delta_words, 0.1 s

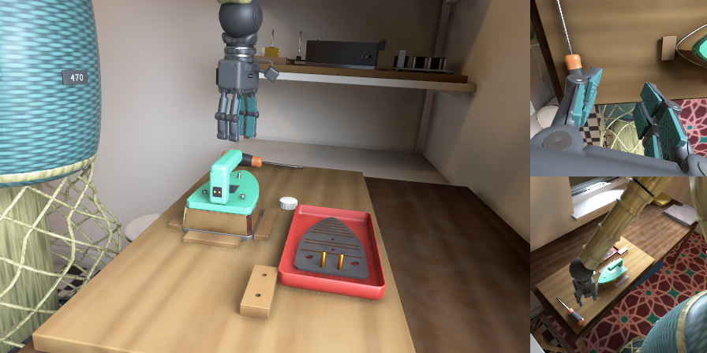R -53 158 802, 0 100 0, -50 0 -86, 54. Camera 280, 2 31 95, 100 -5 0

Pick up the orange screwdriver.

R left 1 down 10 away 40 tipaway 1 ccw 13
